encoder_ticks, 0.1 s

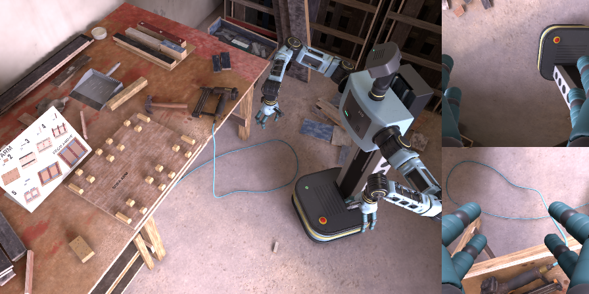R joints 108 42 -98 100 104 -92 35, 474 -158 1005, 1 1 -100, 93 37 1, 63, tips 19 -40 131, 19 39 131, -19 39 131, -19 -39 131. L joints -63 79 91 123 101 -115 115, 310 423 1042, 0 0 -100, 0 -100 0, 112, tips 19 66 131, 19 -66 131, -19 -66 131, -19 66 131. Torso joints 651. Base. Camera 998 893 2382, -16 -57 -81, -96 28 -1
3282,2530,938,3185,3230,1002,2446,63,19,-40,131,19,39,131,-19,39,131,-19,-39,131,1327,2947,3083,3448,3202,736,3353,112,19,66,131,19,-66,131,-19,-66,131,-19,66,131,651,0,0,2048

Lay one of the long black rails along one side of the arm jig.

3283,2626,914,3208,3212,999,2616,65,19,-41,131,19,41,131,-19,41,131,-19,-41,131,1327,2948,3083,3448,3202,736,3353,112,19,66,131,19,-66,131,-19,-66,131,-19,66,131,651,0,0,2048
